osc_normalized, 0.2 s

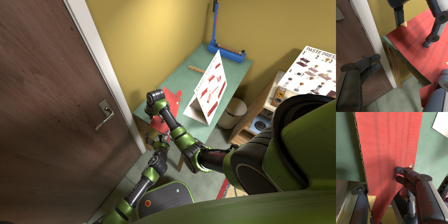R 537 -129 862, -17 -30 -94, -45 -82 35, 13, tips 0 -15 146, 12 15 147, -12 15 147. L 467 -60 850, 92 17 -35, 8 -96 -26, 122, tips 0 106 124, 12 -33 147, -12 -33 147. Base. Head -20 57. Camera 95 -21 1660, 51 -19 -84, -34 -94 0

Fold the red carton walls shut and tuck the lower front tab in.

[0.001, -0.006, -0.001, 0.000, 0.000, 0.000, 0.79, 0.000, 0.000, 0.000, 0.000, 0.000, 0.000, 0.000, 0.000, 0.000, 0.000, 0.000, 0.000, 0.000, 0.000, 0.000, -0.86, 0.000, -0.026, 0.027, 0.000, 0.000, 0.000, 0.000, 0.000, 0.000, 0.000, -0.001, -0.001, 0.000, 0.000]
